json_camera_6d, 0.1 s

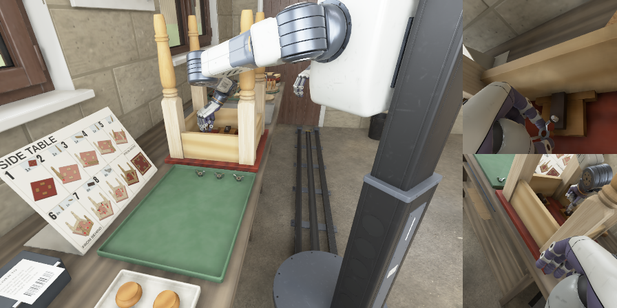R 367 -290 1184, 4 94 34, -93 16 -33, 60, tips 15 9 124, 21 84 125, 4 85 126, -13 85 122, -28 87 109. L -116 -114 1152, 3 88 47, 96 -17 24, 5, tips 16 -33 124, 16 -61 125, 7 -45 63, -10 -43 56, -22 -41 51. Base. Camera 1284, -3 -88 -47
{"right": {"position": [0.367, -0.290, 1.184], "rotation": [0.369, 0.307, -0.877, -0.929, 0.160, -0.335], "gripper": 0.060, "thumb": [0.015, 0.009, 0.124], "index": [0.021, 0.084, 0.125], "middle": [0.004, 0.085, 0.126], "ring": [-0.013, 0.085, 0.122], "little": [-0.028, 0.087, 0.109]}, "left": {"position": [-0.116, -0.114, 1.152], "rotation": [-0.293, -0.442, 0.848, 0.956, -0.166, 0.244], "gripper": 0.005, "thumb": [0.016, -0.033, 0.124], "index": [0.016, -0.061, 0.125], "middle": [0.007, -0.045, 0.063], "ring": [-0.010, -0.043, 0.056], "little": [-0.022, -0.041, 0.051]}, "base": [0.000, 0.000, 0.000]}

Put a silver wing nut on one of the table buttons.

{"right": {"position": [0.367, -0.290, 1.184], "rotation": [0.369, 0.307, -0.877, -0.929, 0.160, -0.335], "gripper": 0.060, "thumb": [0.015, 0.009, 0.124], "index": [0.021, 0.084, 0.125], "middle": [0.004, 0.084, 0.126], "ring": [-0.013, 0.086, 0.122], "little": [-0.028, 0.087, 0.109]}, "left": {"position": [-0.136, -0.114, 1.157], "rotation": [-0.303, -0.443, 0.844, 0.952, -0.177, 0.249], "gripper": 0.000, "thumb": [0.016, -0.043, 0.121], "index": [0.018, -0.051, 0.122], "middle": [0.007, -0.045, 0.063], "ring": [-0.010, -0.043, 0.056], "little": [-0.021, -0.041, 0.051]}, "base": [0.000, 0.000, 0.000]}
